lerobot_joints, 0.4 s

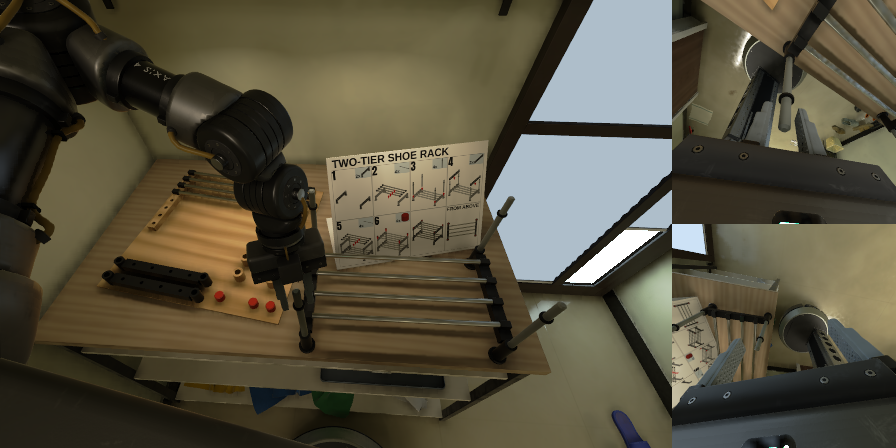R joints 151 59 -133 126 -84 29 -155, 383 -419 394, 0 0 -100, -84 -54 0, 110. L joints 106 26 -110 132 -59 14 45, 341 134 238, -25 -14 -96, 49 -87 0, 32. Torso joints 843. Head 13 49. Camera 127 17 705, 64 14 -76, 22 -98 0
{"right_j1.pos": 150.9, "right_j2.pos": 58.9, "right_j3.pos": -132.9, "right_j4.pos": 126.1, "right_j5.pos": -84.0, "right_j6.pos": 29.4, "right_j7.pos": -155.1, "right_grip.pos": 100, "left_j1.pos": 106.4, "left_j2.pos": 26.1, "left_j3.pos": -109.8, "left_j4.pos": 132.3, "left_j5.pos": -59.3, "left_j6.pos": 14.4, "left_j7.pos": 45.0, "left_grip.pos": 29, "t1.pos": 843.1, "pan.pos": 12.7, "tilt.pos": 49.3}

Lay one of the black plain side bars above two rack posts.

{"right_j1.pos": 150.8, "right_j2.pos": 58.6, "right_j3.pos": -132.7, "right_j4.pos": 126.1, "right_j5.pos": -83.9, "right_j6.pos": 29.6, "right_j7.pos": -154.9, "right_grip.pos": 100, "left_j1.pos": 113.4, "left_j2.pos": 30.6, "left_j3.pos": -108.5, "left_j4.pos": 133.4, "left_j5.pos": -61.0, "left_j6.pos": 21.7, "left_j7.pos": 46.7, "left_grip.pos": 32, "t1.pos": 842.5, "pan.pos": 12.7, "tilt.pos": 49.3}
